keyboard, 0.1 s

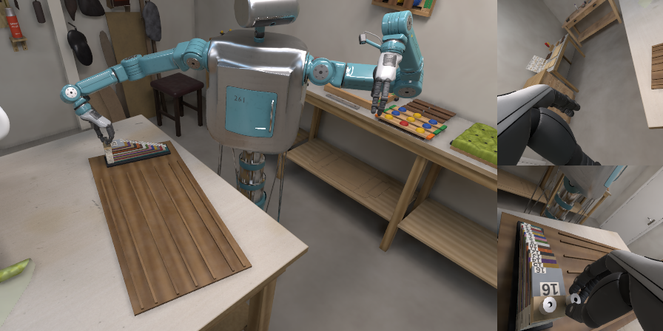R -558 801 1233, 0 100 0, 96 0 -27, 10, tips 14 34 124, 24 60 125, 6 59 126. L 396 426 930, 0 100 0, 23 0 97, 96, tips 15 12 123, 21 -106 124, 4 -106 125. Base. Camera 937, 3 59 81, 100 -5 0

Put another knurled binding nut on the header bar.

R> f2 x10 middle 0 -1 1
